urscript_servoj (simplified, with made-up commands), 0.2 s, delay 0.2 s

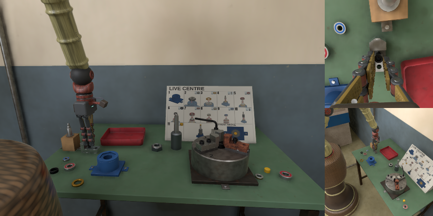R joints -11 34 31 90 0 25 -85, 587 105 809, 0 0 -100, 100 9 0, 15. Torso joints 274. Base. Camera -81 -373 1168, 93 22 -28, 23 -97 -1
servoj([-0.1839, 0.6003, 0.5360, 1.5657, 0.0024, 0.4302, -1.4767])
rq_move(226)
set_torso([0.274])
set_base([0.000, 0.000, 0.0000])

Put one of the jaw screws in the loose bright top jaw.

servoj([-0.1825, 0.6078, 0.5394, 1.5619, 0.0021, 0.4228, -1.4779])
rq_move(237)
set_base([0.000, 0.000, 0.0001])
